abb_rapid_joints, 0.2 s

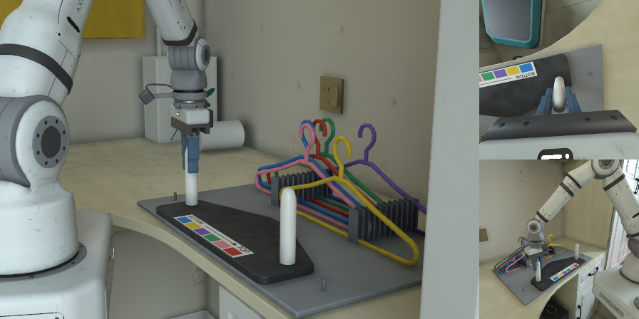R joints -60 30 109 0 42 -134, 315 435 109, -1 0 -100, -24 97 0, 24. Torso joints 446. Base. Camera 225 -839 413, 14 96 -22, 99 -15 0
MoveAbsJ [-59.5,30.0,108.5,0.3,41.9,-134.4], vmax, fine, tool0;
g_MoveTo 23.9;
Set_torso [446.2];
Set_base [0.0,0.0,0.0];

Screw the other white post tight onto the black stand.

MoveAbsJ [-59.4,30.1,108.5,0.5,41.9,-103.6], vmax, fine, tool0;
g_MoveTo 15.9;
